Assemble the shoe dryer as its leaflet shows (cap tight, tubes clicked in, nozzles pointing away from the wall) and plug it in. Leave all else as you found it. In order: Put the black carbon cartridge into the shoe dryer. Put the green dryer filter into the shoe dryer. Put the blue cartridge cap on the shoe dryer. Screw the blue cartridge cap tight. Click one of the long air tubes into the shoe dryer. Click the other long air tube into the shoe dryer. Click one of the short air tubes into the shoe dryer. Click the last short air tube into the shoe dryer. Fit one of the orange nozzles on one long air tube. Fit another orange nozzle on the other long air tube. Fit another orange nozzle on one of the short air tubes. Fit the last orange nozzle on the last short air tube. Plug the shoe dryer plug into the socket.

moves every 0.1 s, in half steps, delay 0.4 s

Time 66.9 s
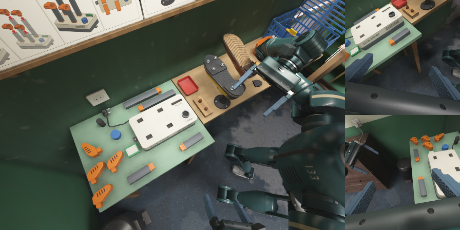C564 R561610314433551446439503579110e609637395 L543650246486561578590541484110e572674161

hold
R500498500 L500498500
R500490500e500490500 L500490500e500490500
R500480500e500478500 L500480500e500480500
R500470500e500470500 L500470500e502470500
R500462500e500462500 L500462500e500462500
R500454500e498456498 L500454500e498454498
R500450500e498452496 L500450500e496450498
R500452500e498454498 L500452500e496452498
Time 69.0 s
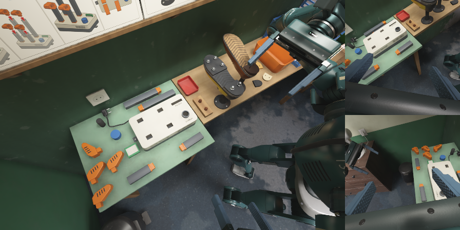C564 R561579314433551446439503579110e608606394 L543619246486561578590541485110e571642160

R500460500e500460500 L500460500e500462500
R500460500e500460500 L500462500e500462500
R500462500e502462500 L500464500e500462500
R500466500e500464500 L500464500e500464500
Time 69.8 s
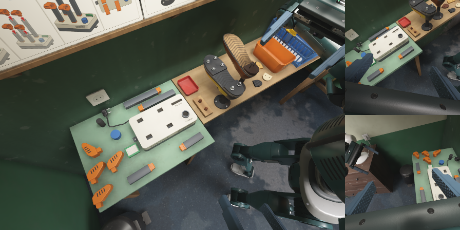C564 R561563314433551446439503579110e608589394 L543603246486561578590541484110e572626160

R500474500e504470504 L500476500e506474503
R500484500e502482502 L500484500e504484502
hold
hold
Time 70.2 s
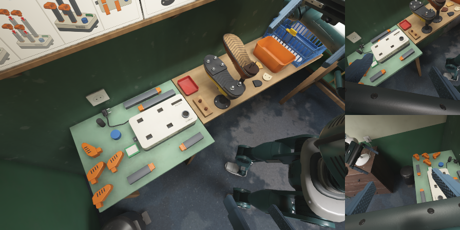C564 R561555314433551446439503579110e608581395 L543594246486561578590541485110e572618160

hold
hold
hold
B500501499
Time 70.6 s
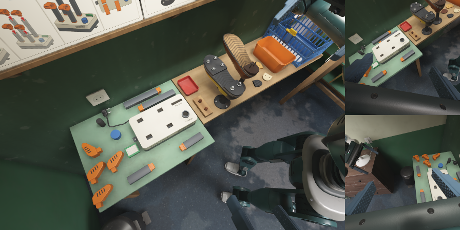C564 R561552314433551446439503579110e609579395 L543592246486561578590541484110e572616161

B502504496
L500500500 B504507491
B505511486
B507514482
B509517479
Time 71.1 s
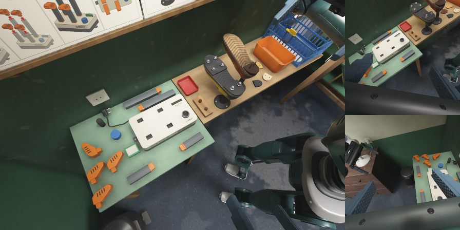C564 R561552314433551446439503579110e609579394 L543592246486561578590541484110e571616160

B510520475
B511524471
B513526467
B515528464
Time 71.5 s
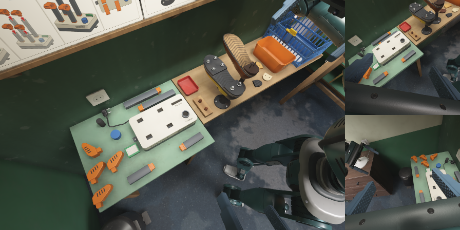C564 R559552313430551450443503582110e611579391 L537592246490561578589541479110e561616160

B516531462
B517533459
B518534457
B518535455
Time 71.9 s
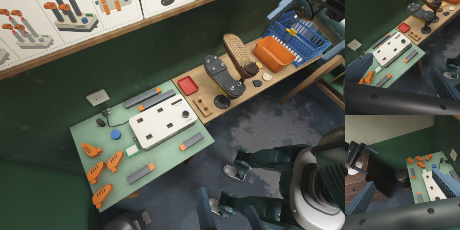C564 R554552312425551457452503588110e614579385 L526592248498561579586541471110e542616159

B519536454
B520537453
B520538453
B519538453
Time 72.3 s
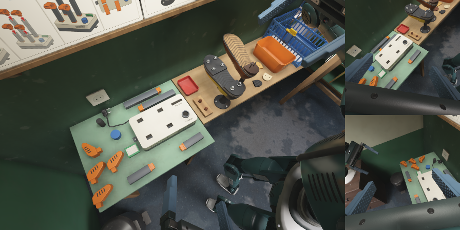C564 R548552312420551467464503593110e617579376 L512592252508561578582541460110e516616162

B519537453
B519536453
B519536455
B518535456
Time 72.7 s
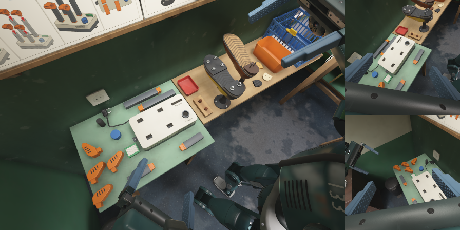C564 R542552313417551478476503597110e618579369 L499592257518561577576541450110e494616167

B517533458
B516531461
B515529464
B514527466
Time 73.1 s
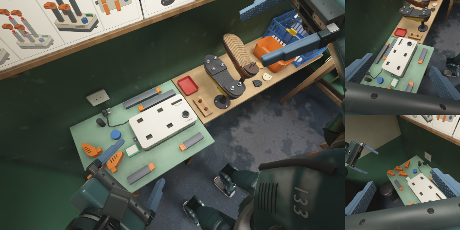C564 R535552314414551491492503600110e619579356 L484592267530561573567541438110e462616179

B513524469
B511521473
B509519477
B507516481
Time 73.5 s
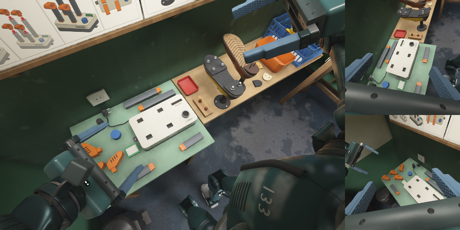C564 R530552316414551501503503600110e619579348 L474592275538561569560541431110e442616190

B506512485
B504508490
B502505494
hold
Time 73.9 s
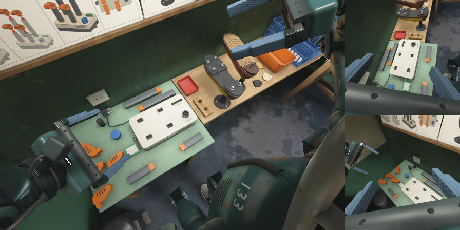C564 R527552318414551507510503599110e618579343 L468592280543561566554541427110e430616199

hold
hold
hold
hold
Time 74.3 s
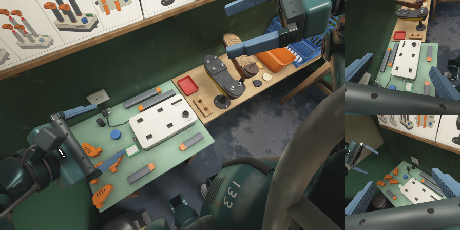C564 R527552318414551509512503599110e618579342 L466592282544561565553541426110e427616201

L487520510498490498460
L471544524495478494460
L456570535493468491460
L445586545491460489460
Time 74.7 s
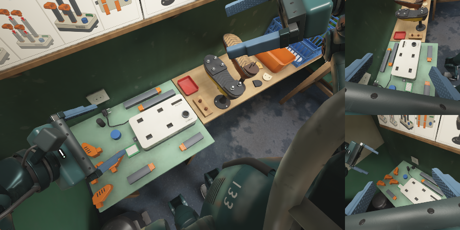C564 R527552318414551509512503599110e618579342 L466592282544561565553541426110e427616201

L439596549491454489460
L437600550491450489465
L435600550493450489500e534546496
L435600550496452486500
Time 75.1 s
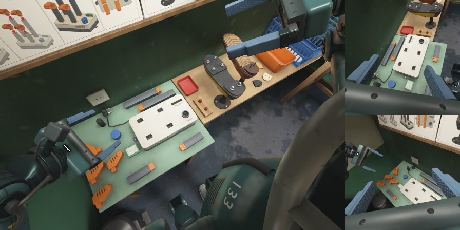C564 R527552318414551509512503599110e618579342 L457606289533562571571533438080e432624197

L436600552500452486500
L437600552500450486500
L437600550502450486500
L437600550507452487500
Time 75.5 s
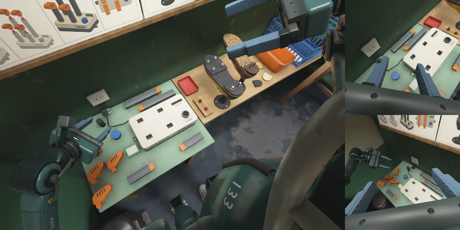C564 R527552318414551509512503599110e618579342 L445624299515564576589524462048e437630196

L439598551509452487500
L439596551508452485500e565554555
L445590549511458487500e561546557
L455582543509466491500e550534553
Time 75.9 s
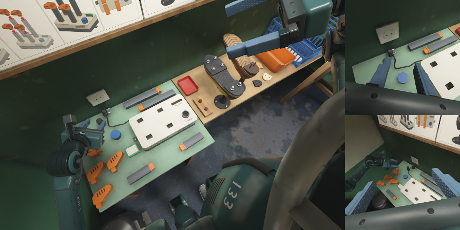C564 R527552318414551509512503599110e618579342 L429649311491562578599512502045e449644201

L472564533506480495500
L487544526504492498500
L494522515
hold
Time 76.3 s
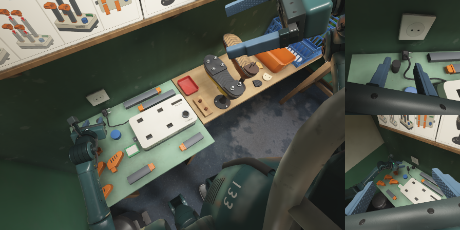C564 R527552318414551509512503599110e618579342 L417669321473558577595502532045e461654213

hold
hold
L500500500
L500504500
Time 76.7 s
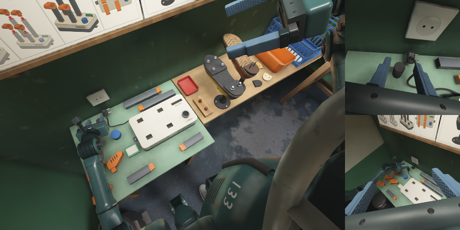C564 R527552318414551509512503599110e618579342 L415675324471557577593500536045e463655216

L495518507
L491532513498498500500
L490538517
L494538519
L496532517
L495524511
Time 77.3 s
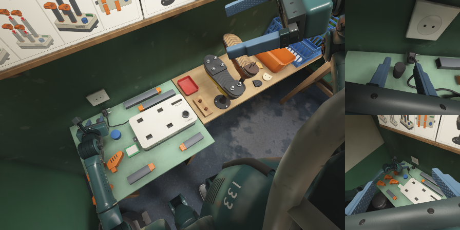C564 R527552318414551509512503599110e618579342 L414678325470557576593500536045e463655218

L498514504
L500504502
hold
L500498500500500500469
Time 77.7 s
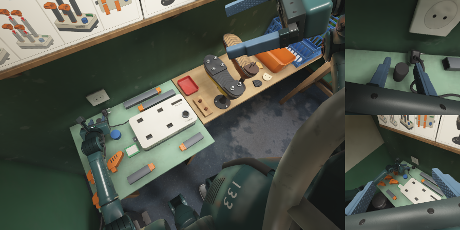C564 R527552318414551509512503599110e617579342 L412685329470558576593500537045e463655222

hold
hold
hold
hold
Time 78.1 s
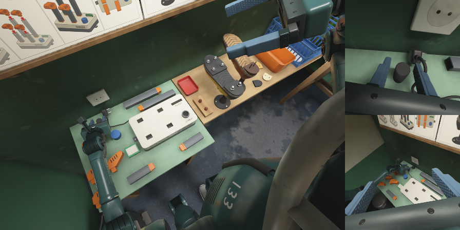C564 R527552318414551509512503599110e618579342 L412686329470558576593500537045e463655222

hold
hold
hold
L500476500
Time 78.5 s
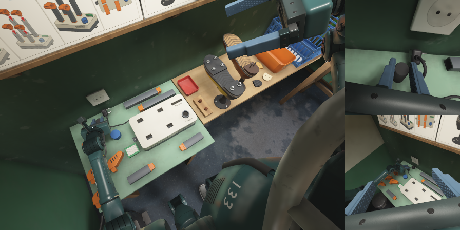C564 R527552318414551509512503599110e618579342 L412686329470558576593500537027e463655222

L504450502500502500500
L525438511502508500500
L553440524502514500500
L583452539500522498500
L606468546500528498500
L618478545500532498500
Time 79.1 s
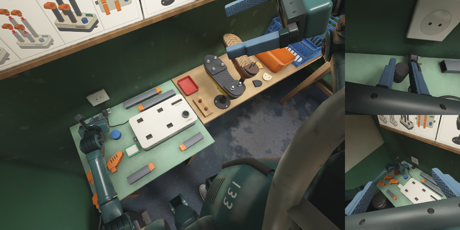C564 R527552318414551509512503599110e617579342 L414678330472557577594500534027e462654222

L621478540502534498500
L621476532502534498500
L622476526500534498500
L625476520500534500500e519502522
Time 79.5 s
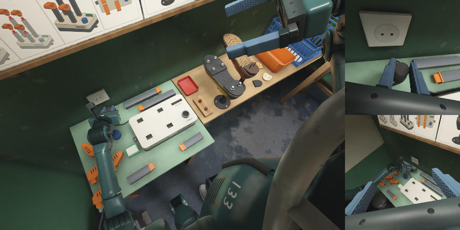C564 R527552318414551509512503599110e617579342 L436670339488558581599499516027e463654226

L626476512502534500500
L627476503502534500500
L625474498500536500500
L624474490500536500500
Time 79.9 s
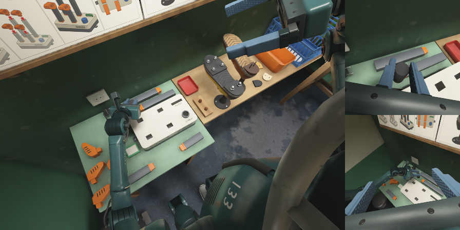C564 R527552318414551509512503599110e617579342 L460665345507558581600498493027e465654229

L623476484500536502500
L622478476500538502500
L617482470502538502500e520504516
L595504471502530502500
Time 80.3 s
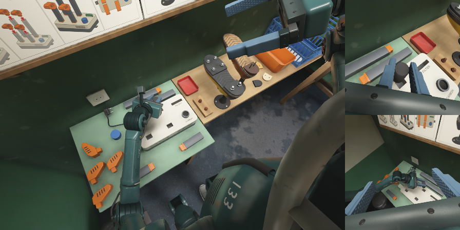C564 R527552318414551509512503599110e618579342 L488660345528557577595498468027e468655233

L570526478500522502500
L535536488500512500500
L510538497
L500526500
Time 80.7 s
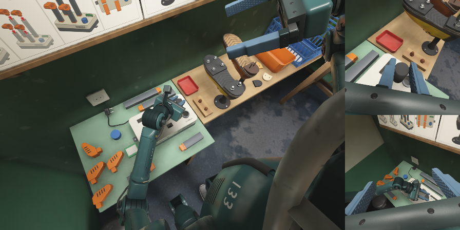C564 R527552318414551509512503599110e618579342 L514656340547557568582500443027e472655237

hold
hold
hold
L498502500
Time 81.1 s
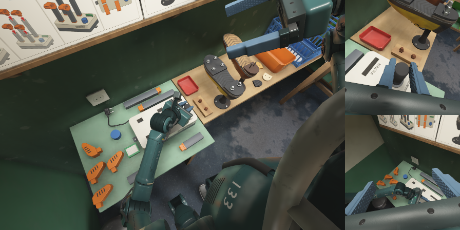C564 R527552318414551509512503599110e617579342 L520664338551557564578500437027e474656235

L498504500
L498506500498498500500
L498506500
L498508500
L498510500500498500500
L500512498
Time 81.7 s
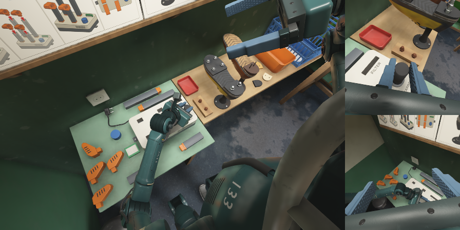C564 R527552318414551509512503599110e617579342 L520665338551557564578500438027e474656235

L500512500
L500510500
L500510500
L500512500
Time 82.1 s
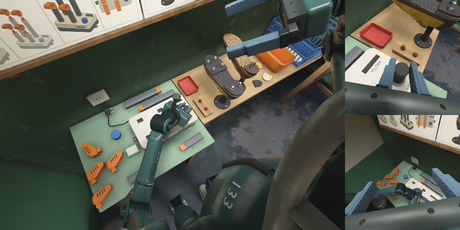C564 R527552318414551509512503599110e617579342 L520667338550558564579500439027e475657234

L498514500
L498510500
L498510500
L498512500
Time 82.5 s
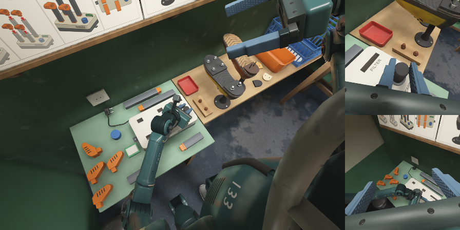C564 R527552318414551509512503599110e618579342 L520669338550557565579500439027e475657233

L498512498
L498512498
L498512500
L498512500
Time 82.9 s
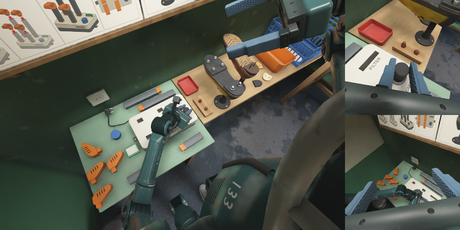C564 R527552318414551509512503599110e618579342 L520671338550557565579500439027e475657233

L498512500
L498512498
L498510498
L498512498
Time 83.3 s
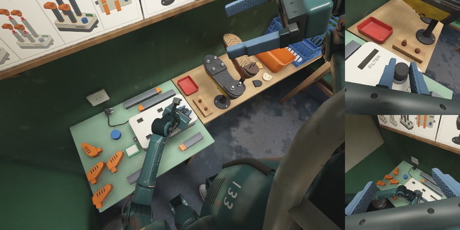C564 R527552318414551509512503599110e618579342 L520674338550557565579500439027e475657232

L498512500
L498512500
L498512498
L498508498
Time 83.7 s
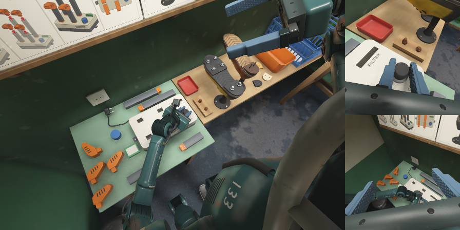C564 R527552318414551509512503599110e617579342 L520676338550557565579500439027e475658232

hold
L498502498
hold
hold
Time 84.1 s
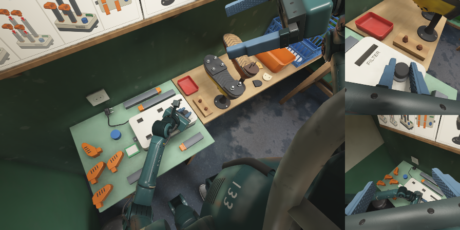C564 R527552318414551509512503599110e617579342 L520678338550557565579500439027e476658231

L498500498498500500520
hold
hold
hold
L502500502
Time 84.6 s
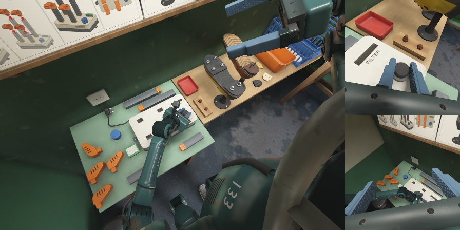C564 R527552318414551509512503599110e617579342 L520679338550557565579500439027e476658231

hold
L495490494
L486472483502500500500
L476456471509502493500
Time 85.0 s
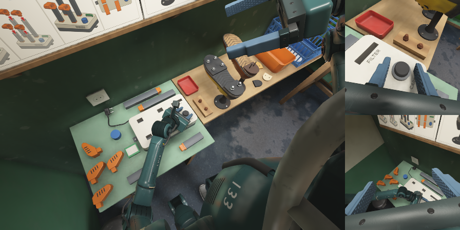C564 R527552318414551509512503599110e617579342 L520679337550558564579500439047e475658231

L467448459520504482500e471498437
L463450456531504472519
L465454456541504467500
L463460456542498463500
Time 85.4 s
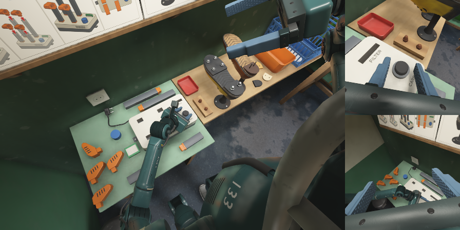C564 R527552318414551509512503599110e617579342 L517673334552555566579500438047e472658228

L455466455540490459500e526506414
L448472454536478460500e571516415
L444480450530468460500e601514418
L440490449518460464500e612504425
